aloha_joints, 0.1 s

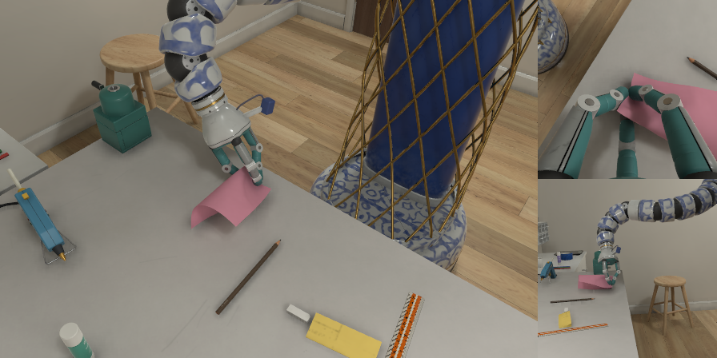R joints 41 4 -32 18 -34 -37 -23, 673 -37 36, -8 53 -84, 100 9 -5, 0, tips 0 -6 147, 8 5 147, -6 3 148. Torso joints 664. Camera 1129 370 618, -56 -46 -69, -64 77 1
[0.710, 0.071, -0.561, 0.319, -0.587, -0.650, -0.403, 0.00, 0.000, -0.006, 0.147, 0.008, 0.005, 0.147, -0.006, 0.003, 0.148, 0.664]

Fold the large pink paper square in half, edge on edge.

[0.873, 0.060, -0.561, 0.278, -0.424, -0.648, -0.422, 0.09, 0.000, 0.011, 0.138, -0.012, -0.007, 0.133, 0.016, -0.009, 0.133, 0.664]
